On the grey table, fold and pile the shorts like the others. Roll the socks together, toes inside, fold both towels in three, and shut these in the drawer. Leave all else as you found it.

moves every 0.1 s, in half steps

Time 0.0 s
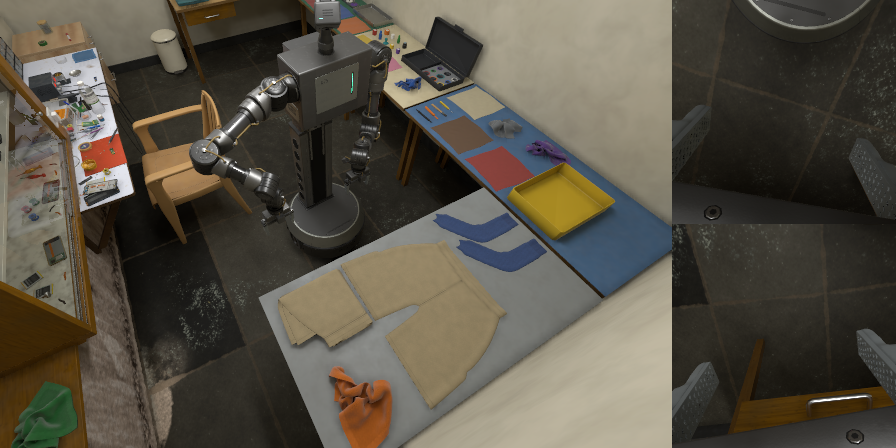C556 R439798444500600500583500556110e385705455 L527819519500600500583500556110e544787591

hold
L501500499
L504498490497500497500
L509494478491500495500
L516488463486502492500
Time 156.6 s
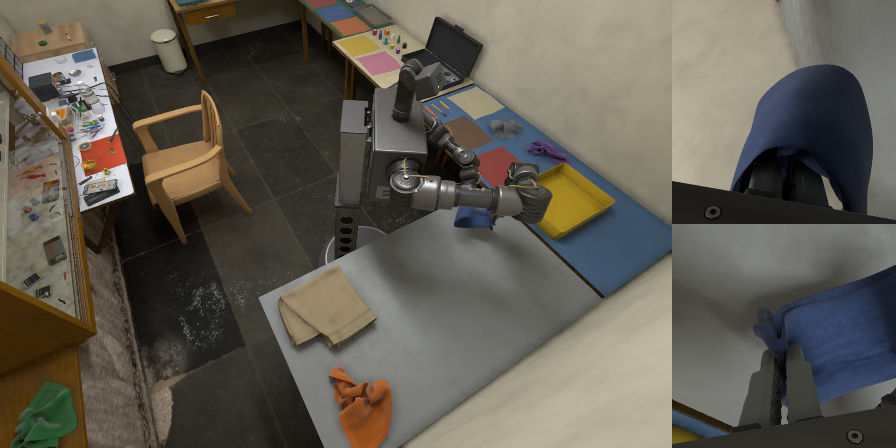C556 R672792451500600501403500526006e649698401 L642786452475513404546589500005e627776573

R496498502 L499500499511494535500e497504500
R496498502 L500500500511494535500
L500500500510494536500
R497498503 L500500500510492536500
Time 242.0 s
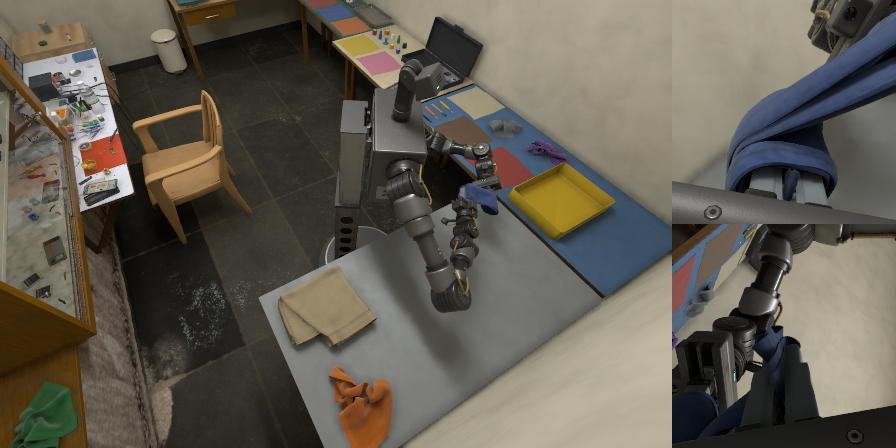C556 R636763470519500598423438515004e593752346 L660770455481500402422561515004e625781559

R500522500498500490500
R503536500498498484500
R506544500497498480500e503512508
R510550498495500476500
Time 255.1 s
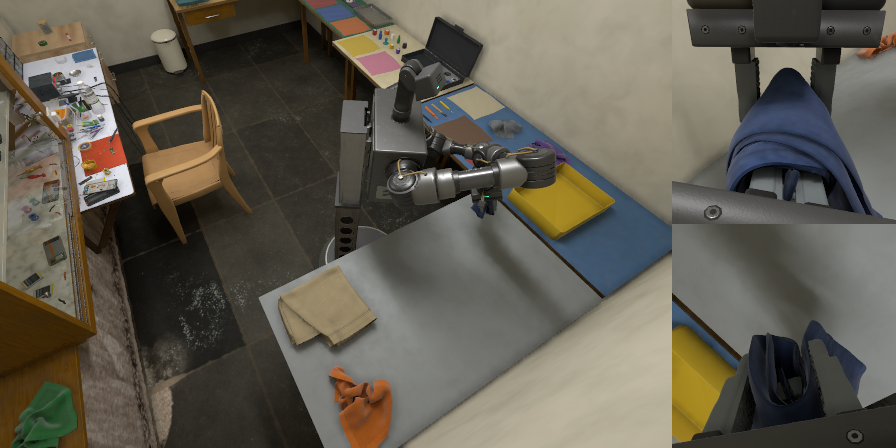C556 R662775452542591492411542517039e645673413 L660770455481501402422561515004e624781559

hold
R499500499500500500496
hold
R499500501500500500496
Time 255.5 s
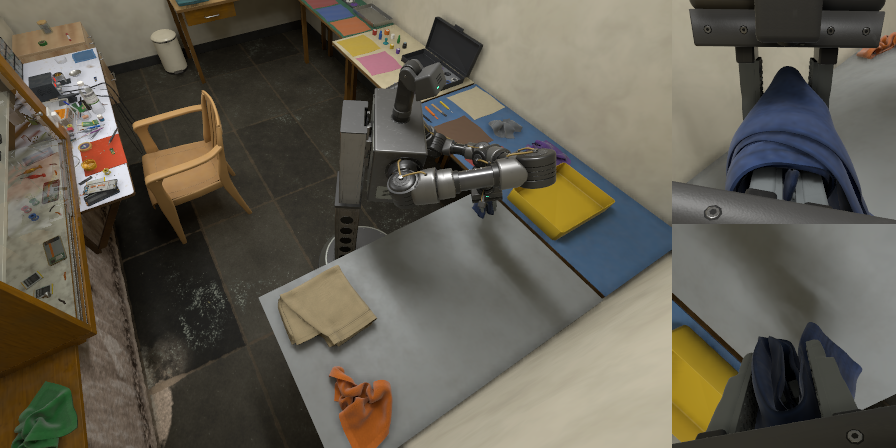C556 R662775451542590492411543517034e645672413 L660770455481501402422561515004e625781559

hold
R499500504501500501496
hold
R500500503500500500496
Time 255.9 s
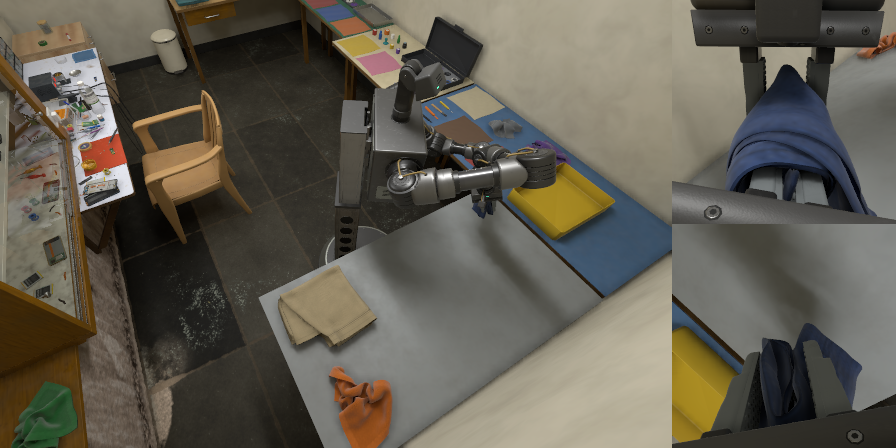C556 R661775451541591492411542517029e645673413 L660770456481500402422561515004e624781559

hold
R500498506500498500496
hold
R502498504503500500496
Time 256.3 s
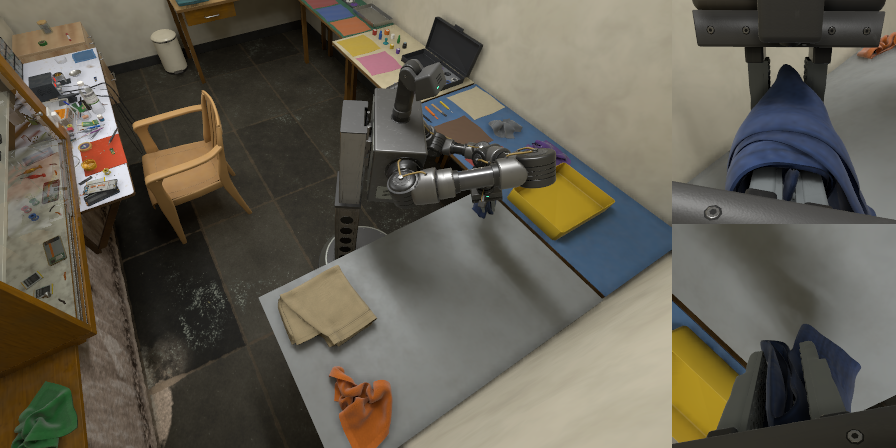C556 R661775451541591491411542516024e645672413 L661770456481500402422561515004e625781559

hold
R502500504500500500496
hold
R500498506501500499496
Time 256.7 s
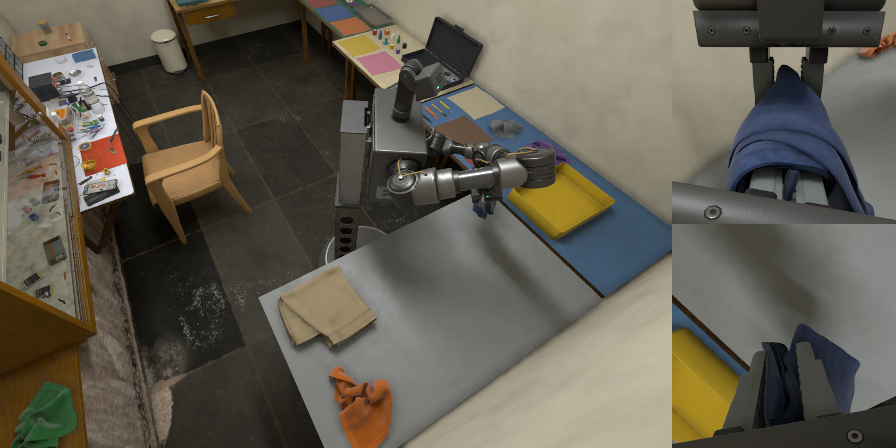C556 R661775451541591491411542516018e645673413 L661770456482500402422561515004e625781559

hold
R502498504503500500496
hold
R502500504500500500496
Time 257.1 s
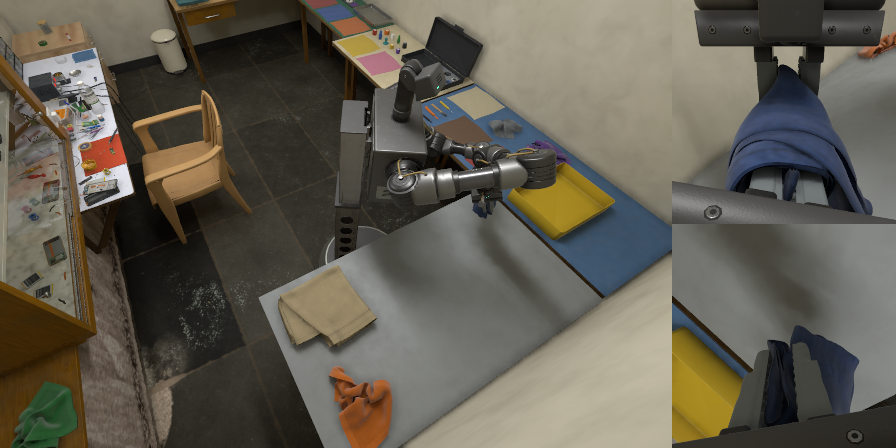C556 R661775451541591492411542517014e645673412 L661770456482500402422561515004e625781559

hold
R502498507501500499496
hold
R500498506501498499497
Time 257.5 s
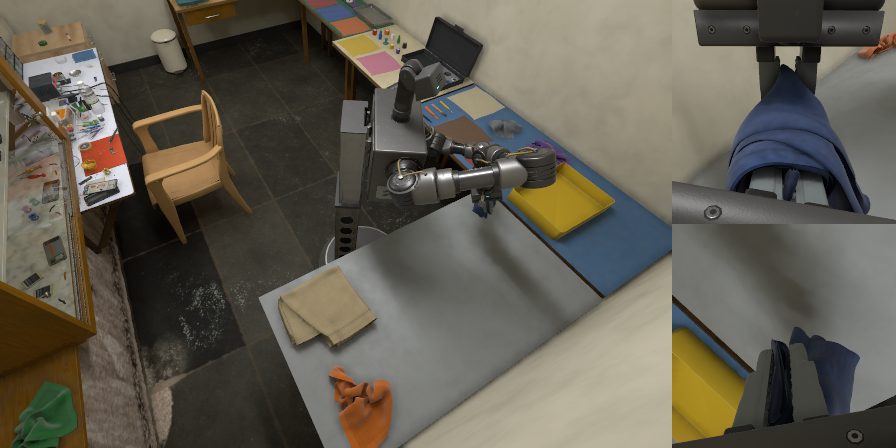C556 R661775451541591491411542517011e645672413 L661770456481501402422561515004e625781559

hold
hold
R502500507
R502500507503500500497
hold
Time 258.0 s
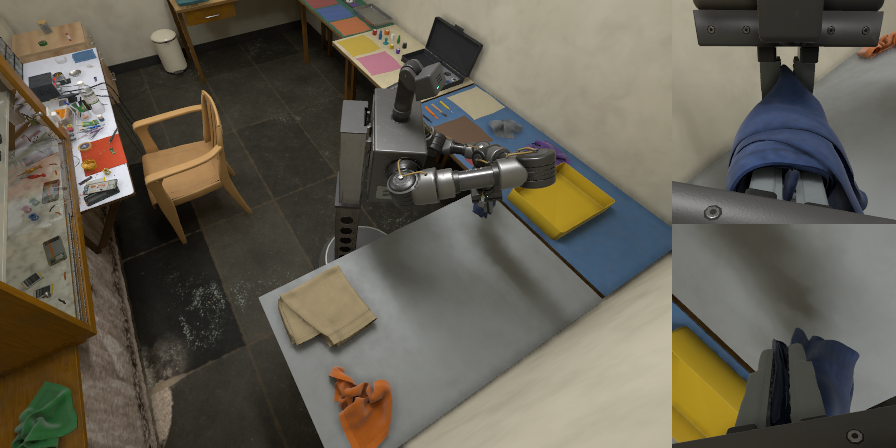C556 R661775451542591491411542516009e645673413 L661770456481501402422561515004e625781559

hold
R500498506
R500498506500500500497
hold
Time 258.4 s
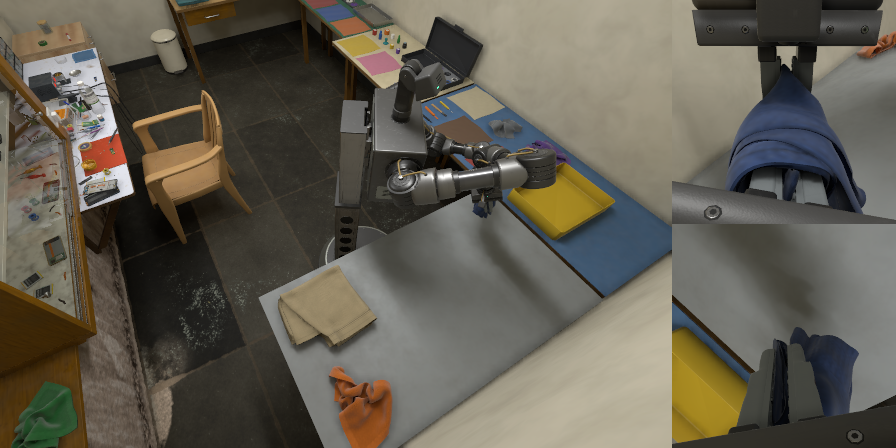C556 R661775451541591491411542516008e645673413 L661770456481501402422561515004e625781559

hold
L497500494500500500510
L497500494500500500505
hold
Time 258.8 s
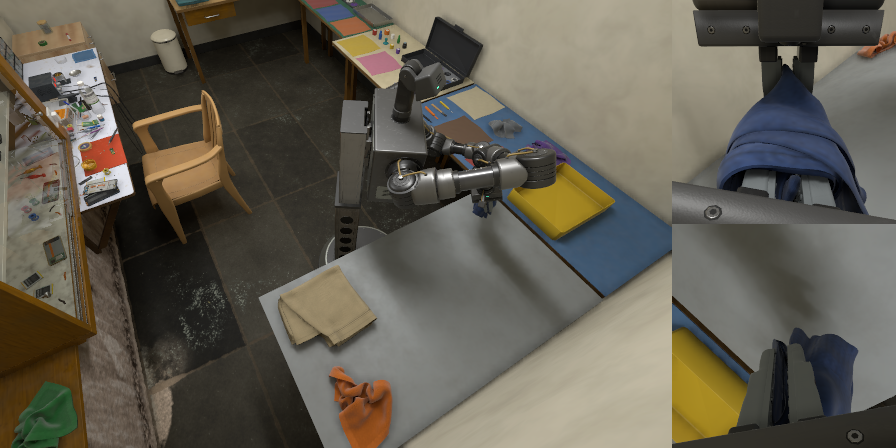C556 R661775451541591491411542516008e645672413 L661770456481501402423562515011e625781559

hold
R503498506501500499497
R503498506501500499504 L497500497
hold
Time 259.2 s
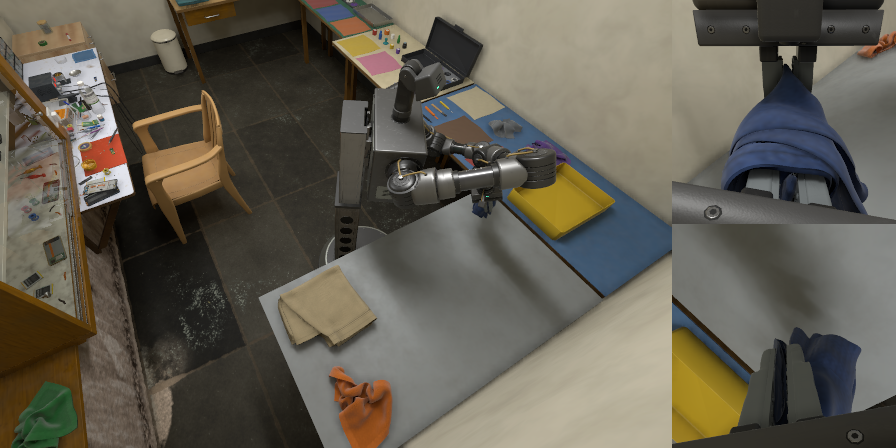C556 R661775451541591491411542516007e645672413 L661770456482501402423562515007e625781559

hold
R502500504 L497500497
L499500501
L499500504
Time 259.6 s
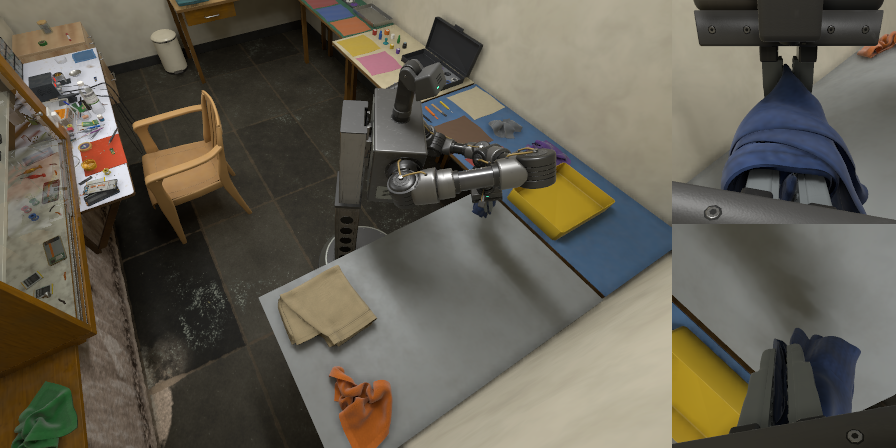C556 R661775451541591491411542516007e645673413 L661770457481501402423561515007e625781560

L499500507
L500500508
L500500508e497502500
L500500508e497502500
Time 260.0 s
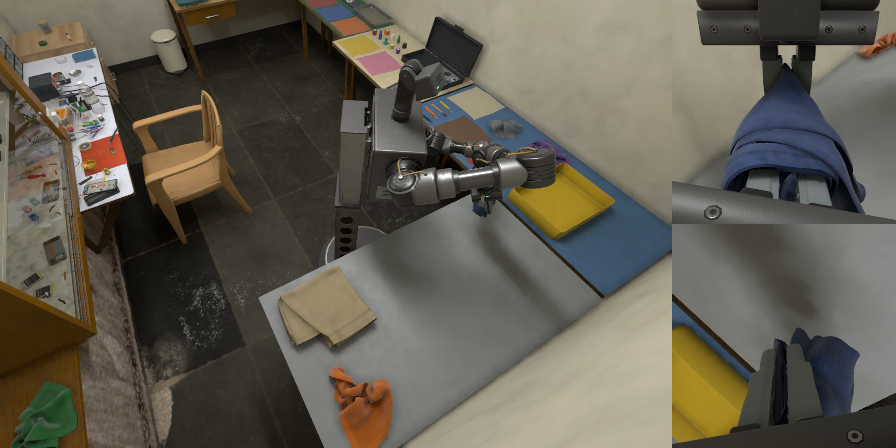C556 R661775452541591492411542516007e645673413 L661770458481500402423561515007e624781560

L499500510e497502503
L500500511
L502500513
L502498510
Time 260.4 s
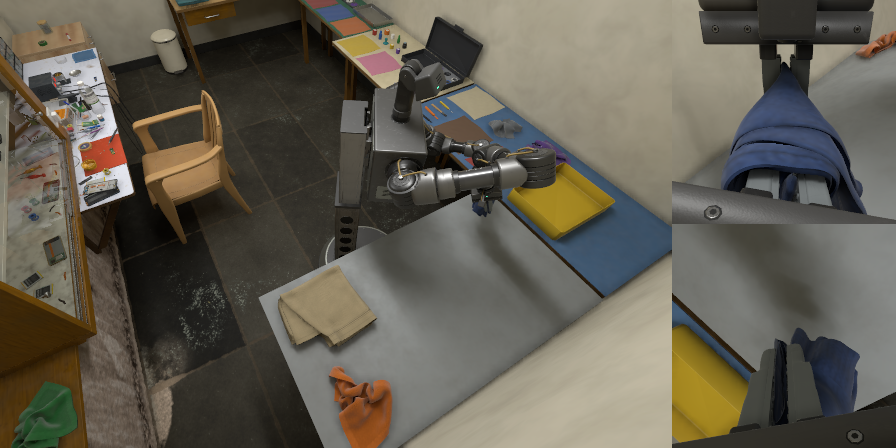C556 R661775452541591492411542516007e645673413 L661770460481501402423561515007e624781561

L502498507
hold
hold
L500500503
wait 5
L500500500
hold
hold
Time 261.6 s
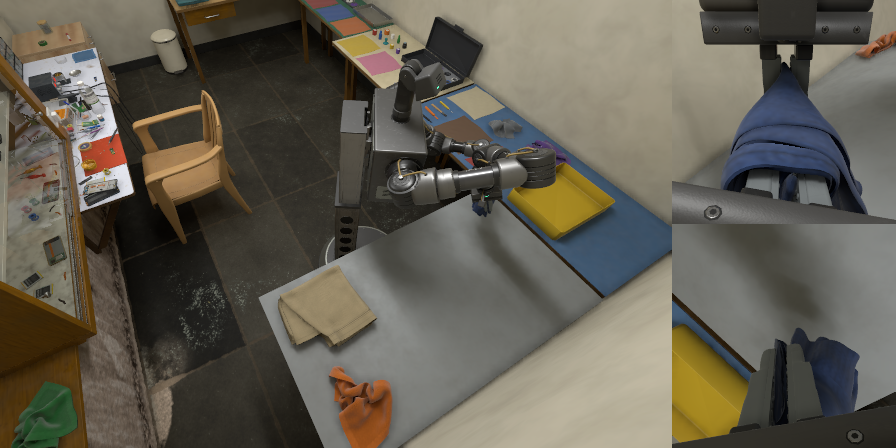C556 R662775452541591492411542516007e645673413 L661770460481501402423561515008e624781561

hold
L500500503500500494506
L500500503497500489500
L500498503494500480500
L500500503494500475500
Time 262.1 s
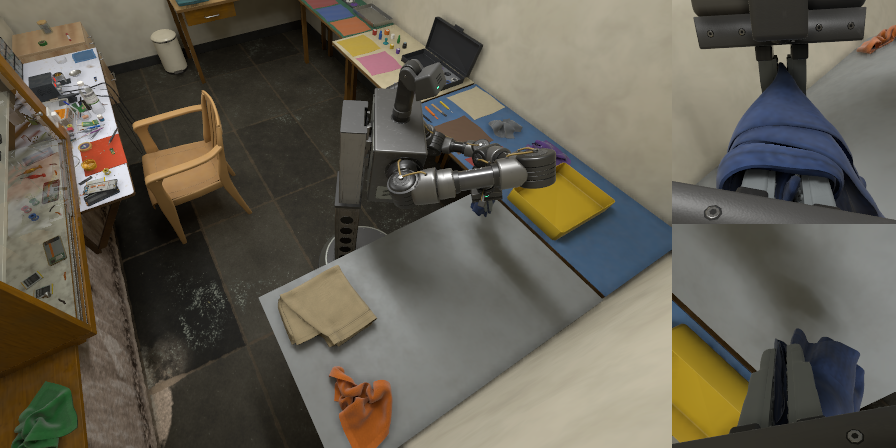C556 R662775452541591492411542516007e645673413 L661770460481500402427567514011e624781562

L501500501495500473500
L500500500495500470500
L500500500495500470500
L500498500495500470500
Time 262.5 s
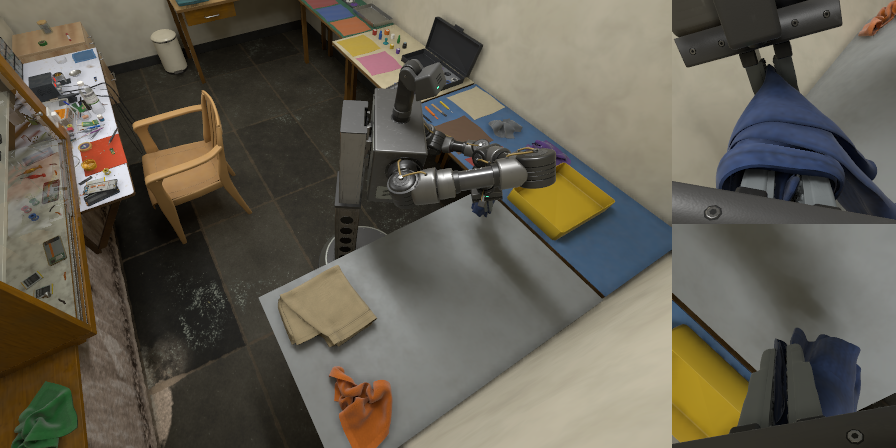C556 R662775452542591492411542516007e645673413 L661770460481500402442581511012e624781563

L500498500493500472500
L499500499493500472500
L499500499493500472500
L500500497495500473500
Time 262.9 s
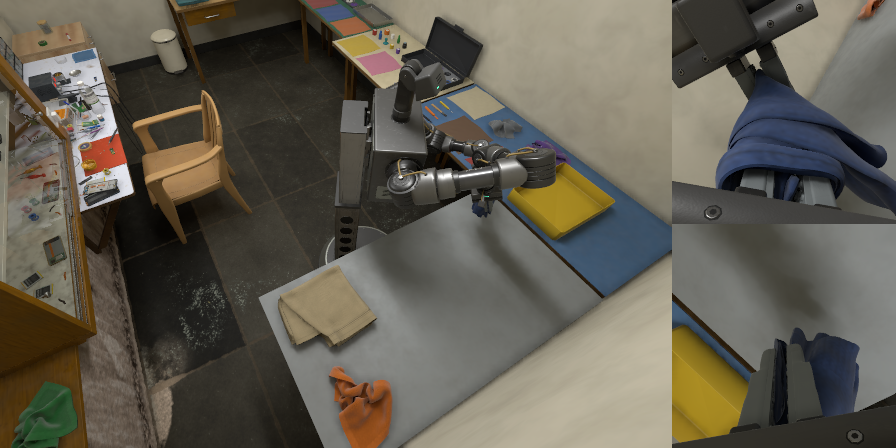C556 R662775452542591492411542516007e645673413 L661770460481500402459591508012e625780564

L501500499496500477500
L500500500497500483500
L499500499498500490500
L499500499
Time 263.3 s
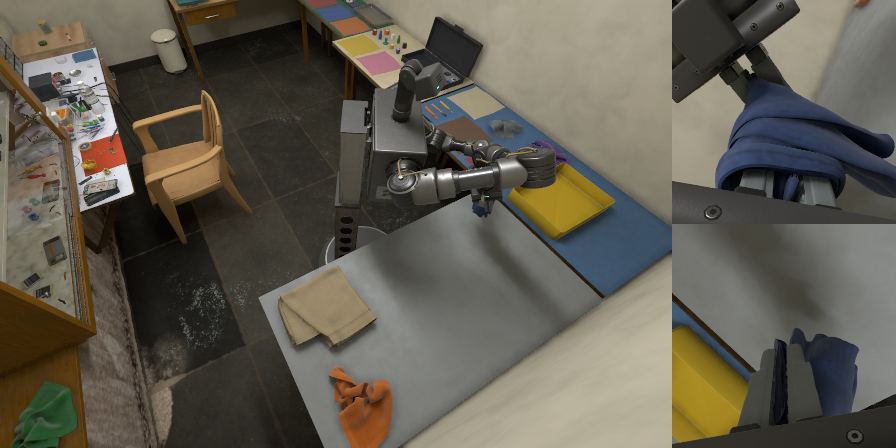C556 R662775452542591492411542516007e645673413 L661770459481500402471596506013e625780564

hold
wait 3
L500500500500500500496
hold
hold
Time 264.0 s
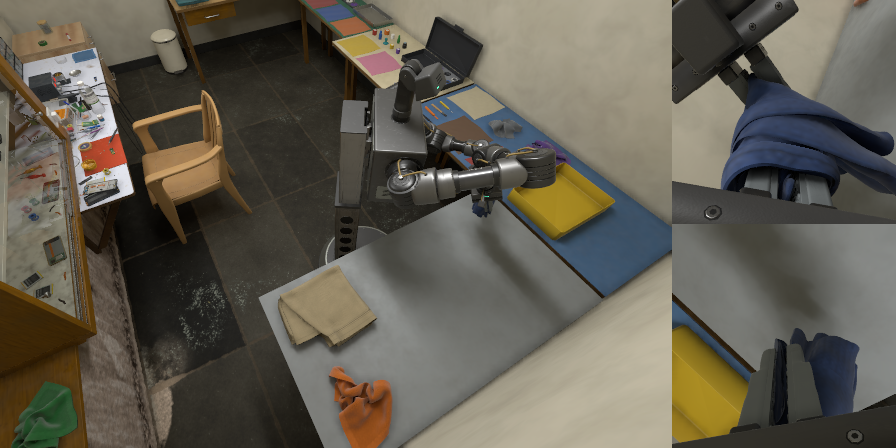C556 R662775452542591492411542516007e645673413 L661770459481500402471596506007e625780564

hold
hold
hold
hold
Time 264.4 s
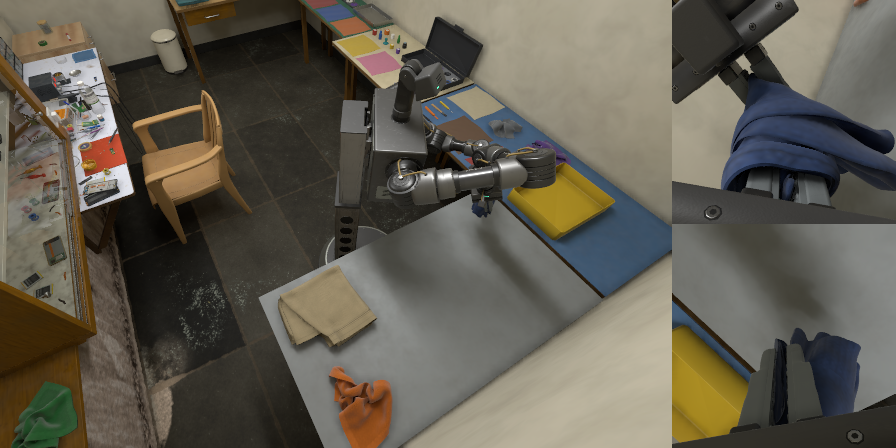C556 R662775452541591492411542516007e645673413 L661770459481500402471596506007e625780564

hold
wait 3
L500498503
L502498507
L502500510
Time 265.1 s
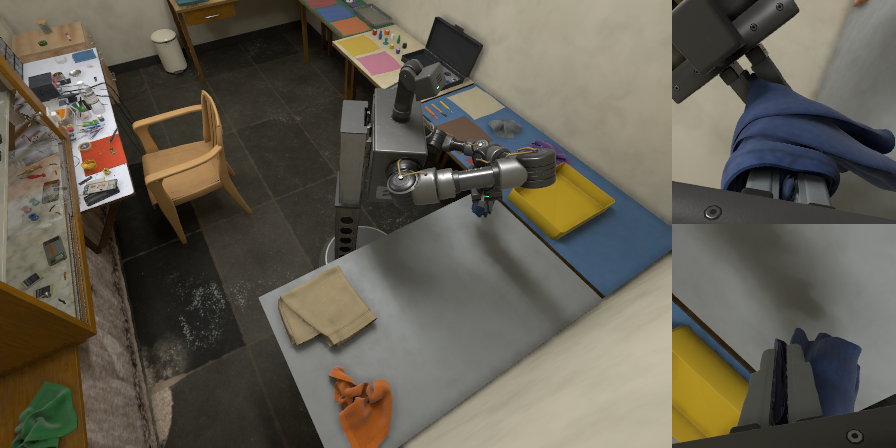C556 R662775452541591492411542516007e645673413 L661770460481500402471596506007e625780565

L500500511
L500500511
L503500511
L502500510
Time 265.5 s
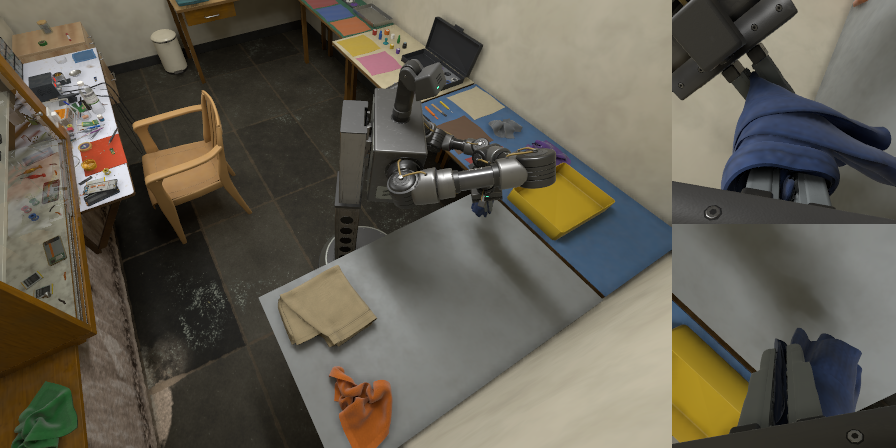C556 R662775452542591492411542516007e645673413 L661770462481500402471596506007e625780566

L502500510
L502500510
L502498510
L502498507
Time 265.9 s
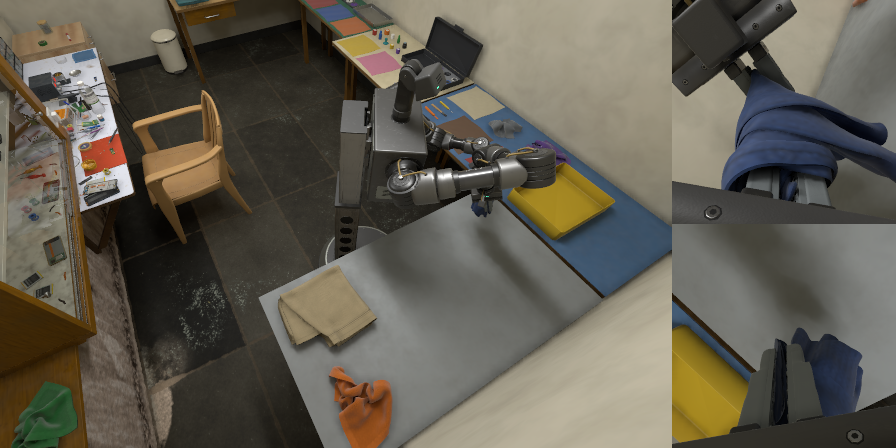C556 R662775452541591492411542516007e645673413 L662770464481500402471596506007e625779567

hold
hold
hold
hold
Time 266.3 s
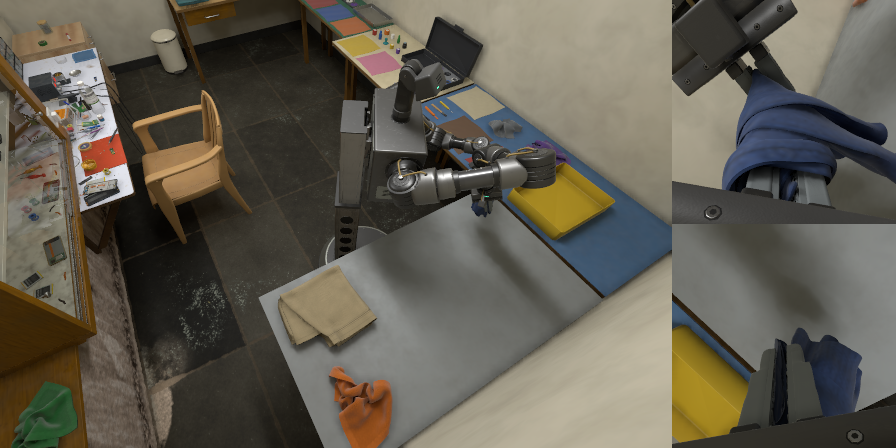C556 R662775452541591492411542516007e645673413 L662770464481500402471596506007e625779568

hold
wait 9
L499500499500500503500
L498500496
L497500492500500506500
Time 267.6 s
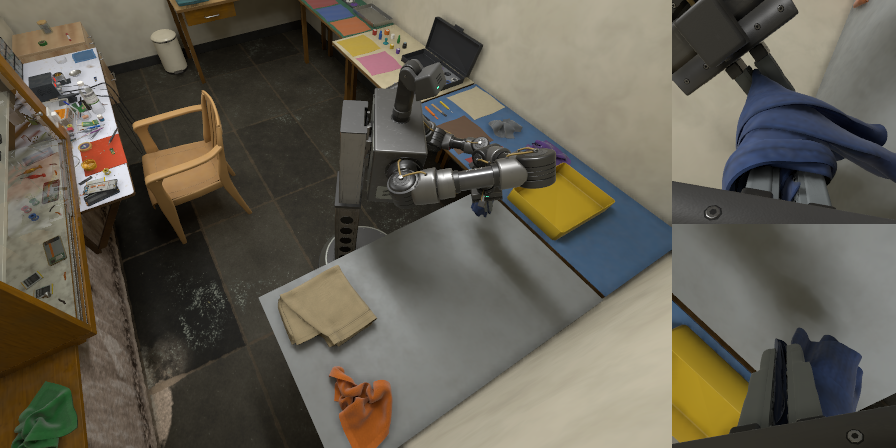C556 R662775452541591492411542516007e645673413 L662770464481500402471595506007e625780567

L497500486502500507500
L495500485502500507500
L495498485502500507500
L497500486502500510500
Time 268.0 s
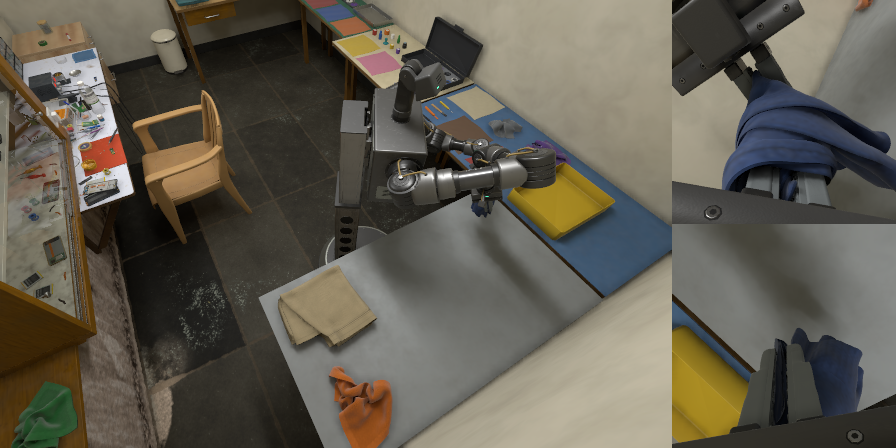C556 R662775452541591492411542516007e645673413 L661770461481500402466594506007e625780565

L498500484502500510500
L498500484502500507500
L495498485502500507500
L495498487
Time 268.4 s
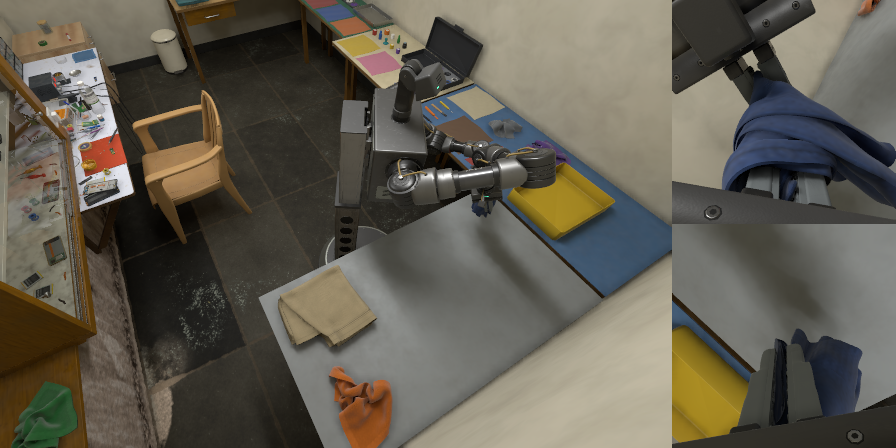C556 R662775452541591492411542516007e645673413 L661770458481500402460591507007e625780562

L497500492502500504500
L498500493500500503500
hold
hold
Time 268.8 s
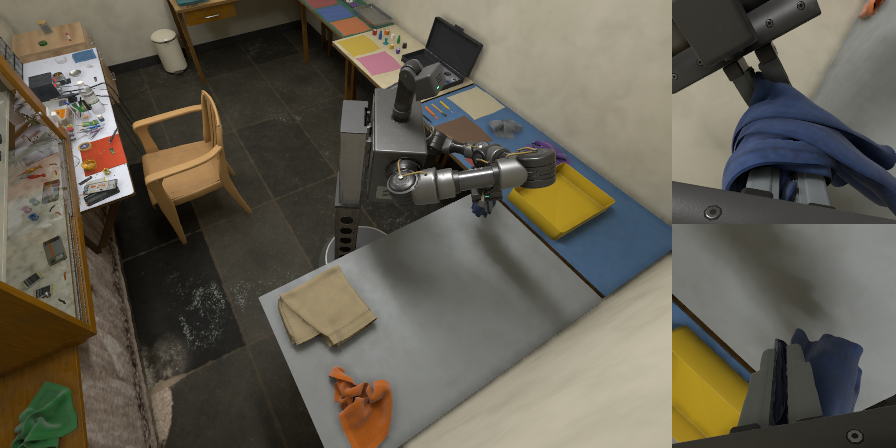C556 R661775451541591491411542516007e645673413 L661770457481500402458591508007e625781561

L499500499
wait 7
R500498503501500499540
R500498503501500499540
R500498503500500500540
R499500501501500501540
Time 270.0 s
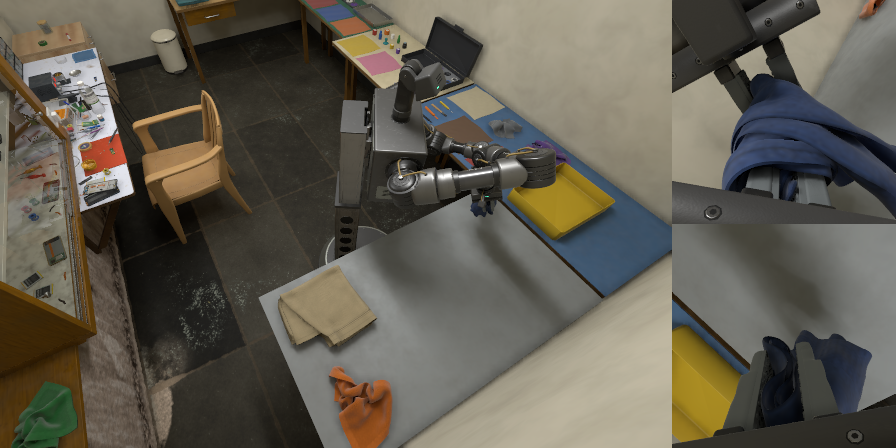C556 R662775452542591492411543516028e645673413 L661770457481500402458591508007e625781561

R500500500500500500540
R500500500500500500540
R500500500500500500540
R500500500500500500540
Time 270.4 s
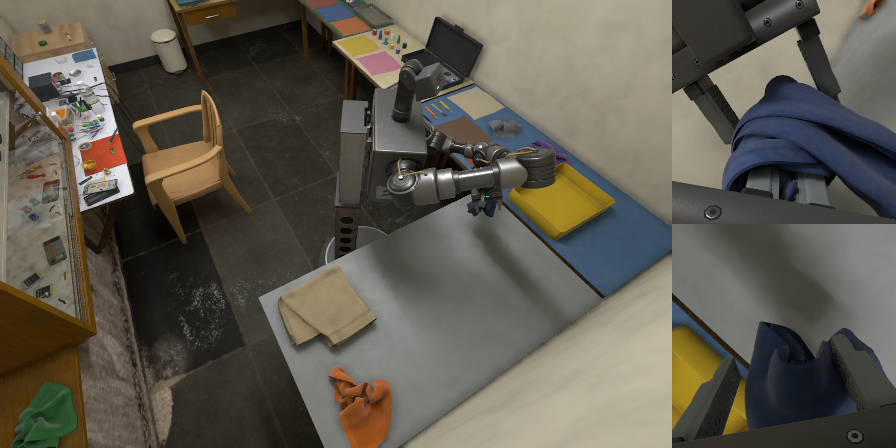C556 R662775452541591492411542517073e645673413 L660770457481500402458591508007e625781561

R500500500500500500530
hold
hold
hold
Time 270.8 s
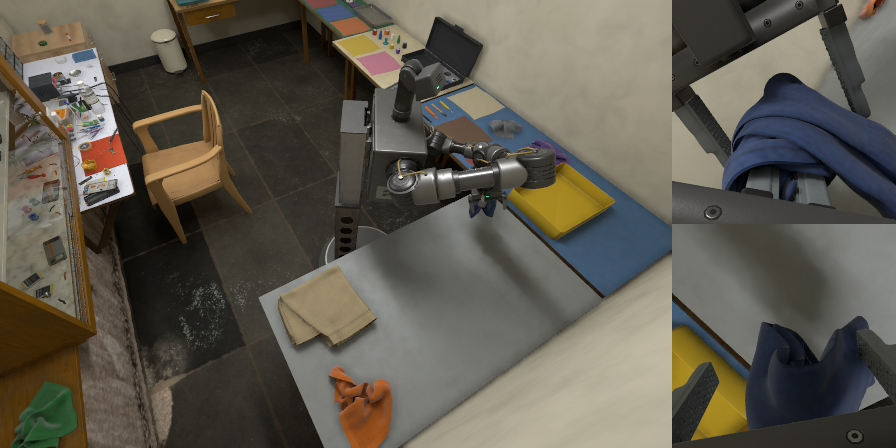C556 R662775452541591492411542517110e645673413 L660770457481500402458591507007e625781561

hold
hold
R499498499
R493490496
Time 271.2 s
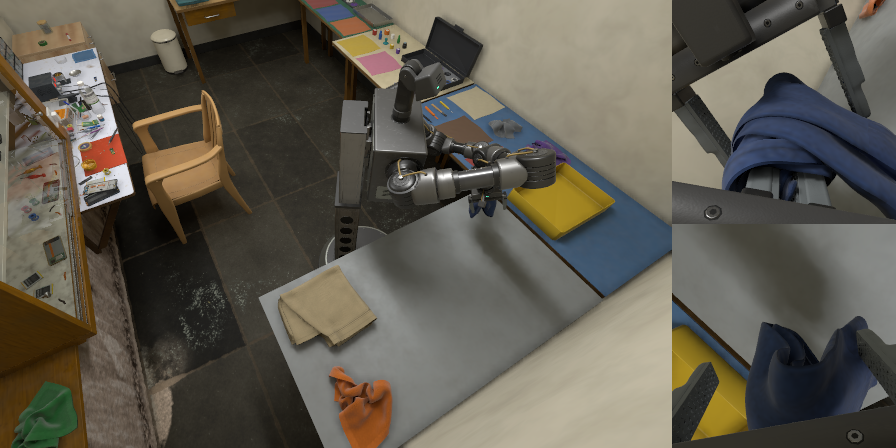C556 R662775452541591492411542517110e645673413 L660770457481500402458591507007e625781561

R486478492
R480466489 L500500500501500499500
R481458488500496503500
R488456486500488511500 L504502498503500494500
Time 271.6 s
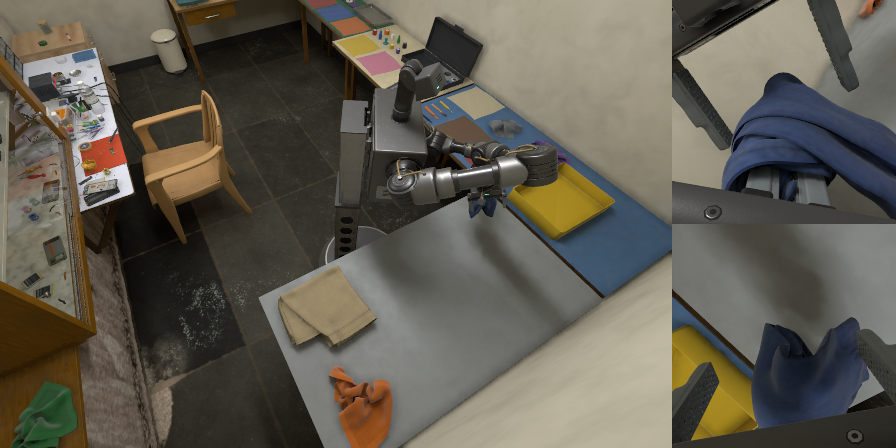C556 R658769450541591492411542516110e642667410 L661770457481500402459591508007e625781561

R499454483502482518500 L511508497504500493500
R508456477502478521500 L518512495505500491500
R512460476502476521500 L524516495505500491500
R512470476503474520500 L524516495504500490500
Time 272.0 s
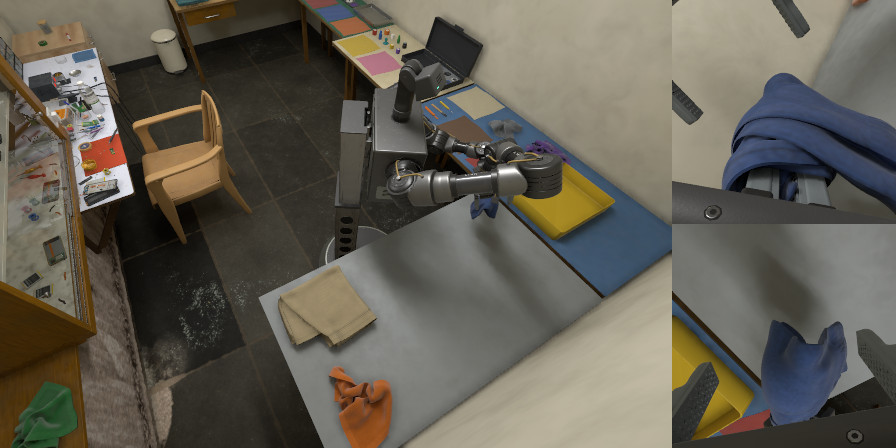C556 R659760446529596498404529503110e637663395 L664772456481504402464593511007e628778561

R512478478503474520500 L523518496504500490500
R512490481499472516500e486500465 L520518497505502491500
R515500484498470511500e494502483 L520520497504502493500
R519504488496468510500 L520522497504500493500
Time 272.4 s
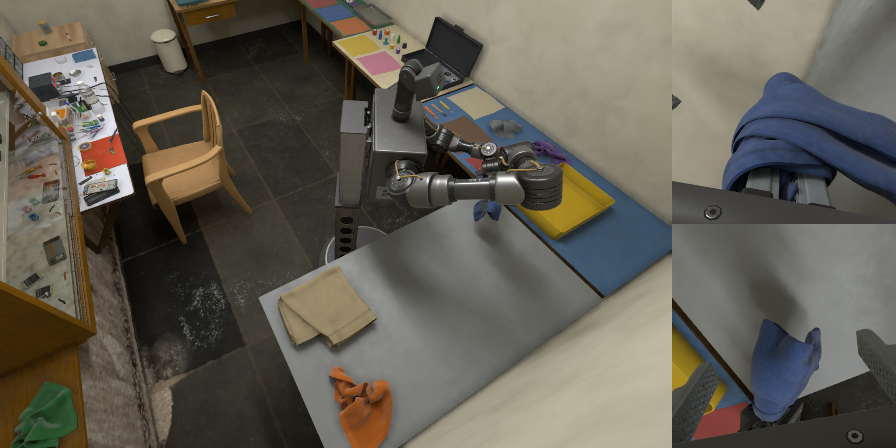C556 R661757442519598503403519486110e634663387 L668775455481508402469594514007e632774560

R522506491496470510500 L520524497504500493500
R524506492496470507500 L520524497504500493500
R525506494496468507500 L517526497504500493500
R525506496496468507500 L517526497504500493500
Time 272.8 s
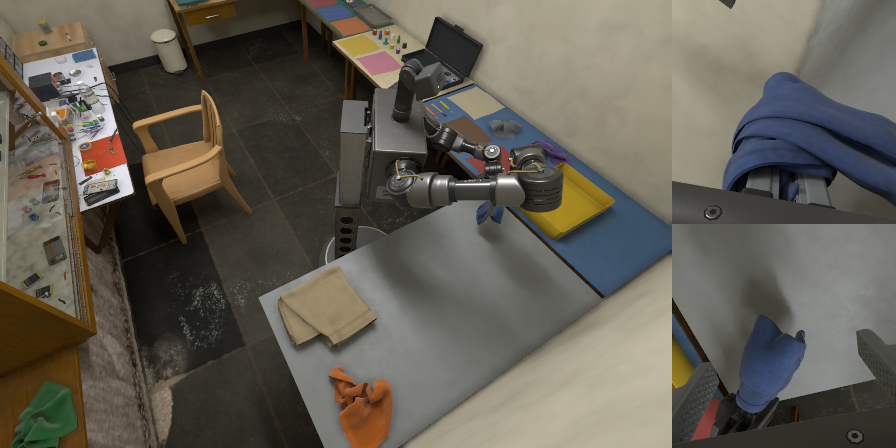C556 R666758440512599503407512465110e635665387 L672780454481511402474595516007e635772558

R524508498496470510500 L516526498504500493500
R521510498496470510500 L514526500504500493500
R520512497496468507500 L511528500504502493500
R516512498496468507500 L508526497504502493500
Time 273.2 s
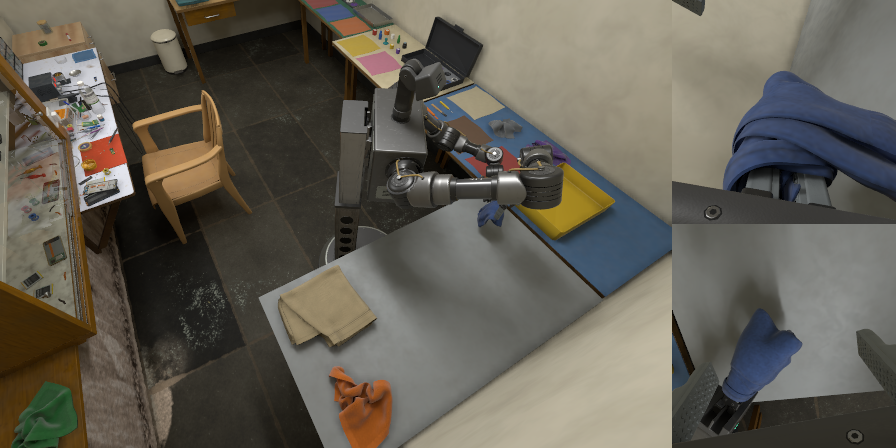C556 R671760440504600502418505443110e637667390 L675786454481515403479596519007e637770557

R508510500496470507500 L506522497504500493500
R504512501499470504500 L501522499503500494500
R500514503503468500500e501502501 L499520501503500494500
R497518506506468497500e498504493 L492518500501500496500
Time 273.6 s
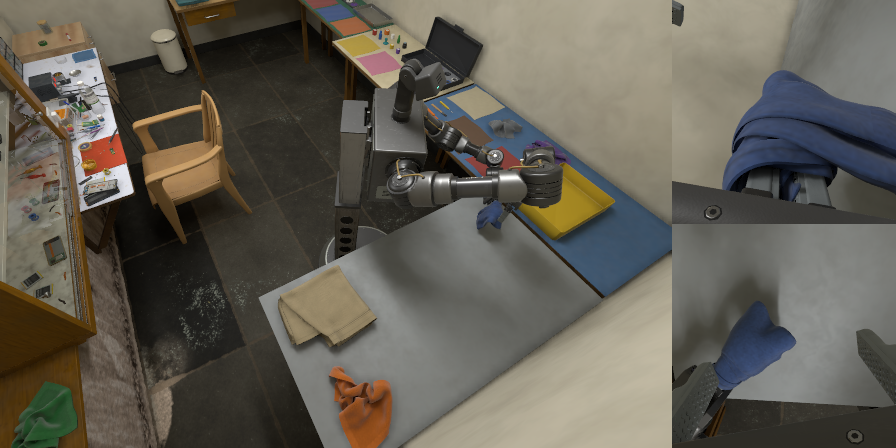C556 R673763440500600502432502426110e639668393 L676791454482518403484596521007e638769556

R495522509508468497500e500510489 L486518500501502496500
R492526512508468497500 L483518501501502496500
R490530513507468496500 L482516502503500494500
R492532514507470496500 L476516502503500494500
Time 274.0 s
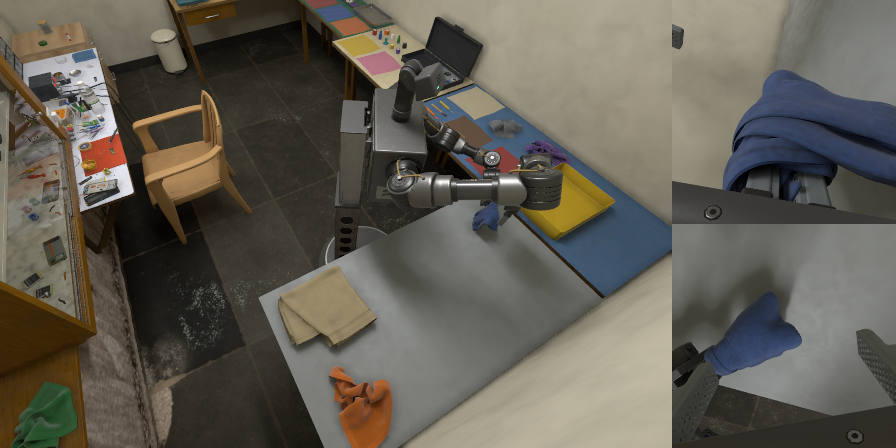C556 R671768442502600507451507413110e639670391 L673794454482520404487597522007e636771557

R491534516507470496500 L472516504
R489536517508470497500 L472516504501502496500
R488536519508468497500 L470518502501502496500
R486536517510468495500 L470516502501502496500
